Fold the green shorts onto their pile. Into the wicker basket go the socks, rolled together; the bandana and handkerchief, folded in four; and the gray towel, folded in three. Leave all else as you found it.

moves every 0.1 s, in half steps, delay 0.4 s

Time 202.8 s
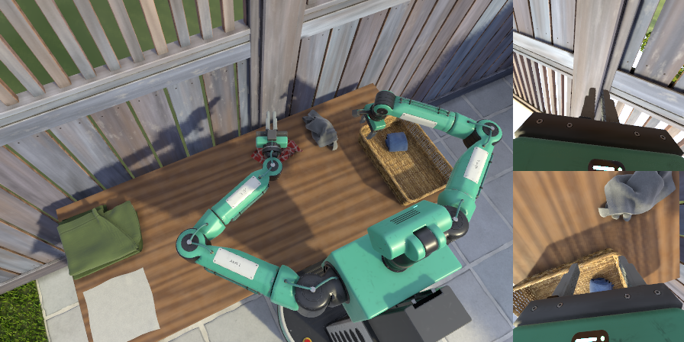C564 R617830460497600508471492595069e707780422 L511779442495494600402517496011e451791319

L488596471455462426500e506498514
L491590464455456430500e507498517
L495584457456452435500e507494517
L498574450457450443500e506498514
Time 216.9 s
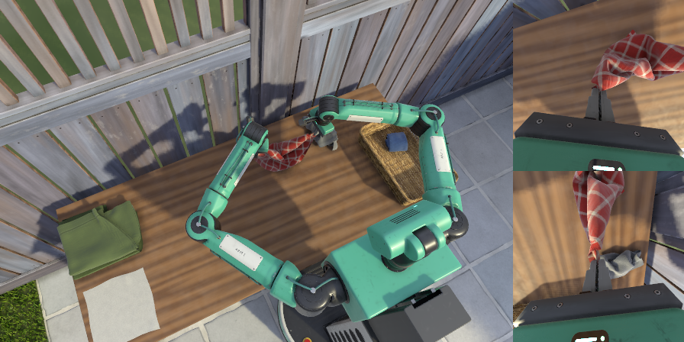C564 R562822451493599514450485585002e660776437 L495823422494599514600506506001e457785331

R515444465504502502500 L510444458506490501500
R516444463504502502500 L510444458506490501500e490476479
R519444462504502502500 L511442456504490500500e491462478
R518444464505502503500 L511444456504490500500e490448470
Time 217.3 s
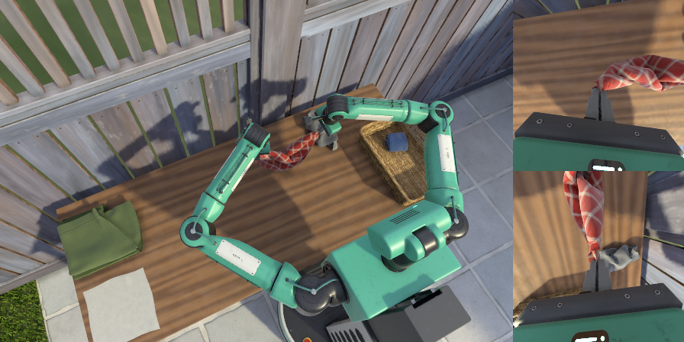C564 R565810445491598518452480585002e663770436 L496810413492598518599505516001e454781326

R518444464505502503500 L513444457504490500500e493454474
R518442464 L510442458504490500500e494464477
R518442464504502502500 L510442458505490498500e496458473
R516446463505502503500 L510444458505490498500e496454469
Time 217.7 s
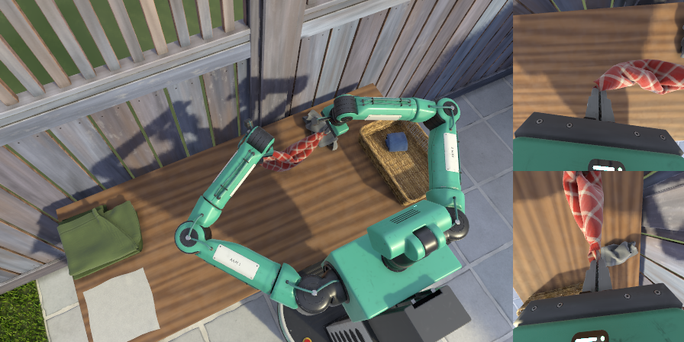C564 R568799438489597521453477585002e666765435 L498799404490597521597505524001e451773320

R517444462 L511444456506490501500e497456470
R519444462504500502500e507464490 L511442456506490501500e501450467
R518444464505502503500e513446482 L513442457504490500500e502454470
R518442464e515442479 L513442457504490500500e502462474
